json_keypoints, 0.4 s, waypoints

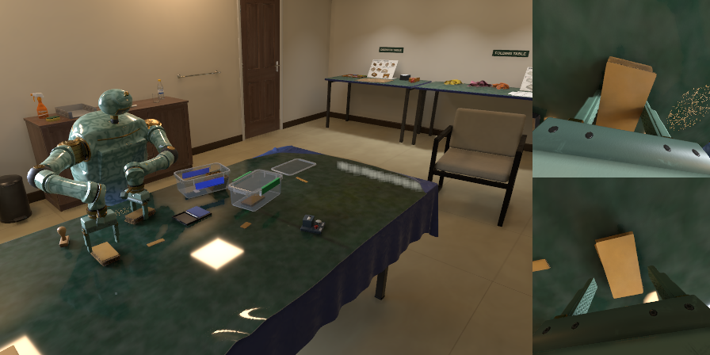R 622 -457 56, 0 -1 -100, -25 -97 1, 90. L 484 -177 14, 0 -1 -100, -100 -1 0, 64. Base. Camera 1783 -1127 800, -50 78 -38, 84 54 -1
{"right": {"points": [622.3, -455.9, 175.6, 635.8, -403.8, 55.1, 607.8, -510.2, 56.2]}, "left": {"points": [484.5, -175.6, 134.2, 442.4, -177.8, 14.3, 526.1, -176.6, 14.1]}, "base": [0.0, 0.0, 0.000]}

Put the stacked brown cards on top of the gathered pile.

{"right": {"points": [622.2, -456.1, 132.3, 635.7, -403.9, 11.8, 608.7, -510.5, 12.8]}, "left": {"points": [484.5, -176.4, 134.1, 446.0, -178.1, 14.1, 523.0, -176.9, 14.1]}, "base": [0.1, -0.5, 0.000]}
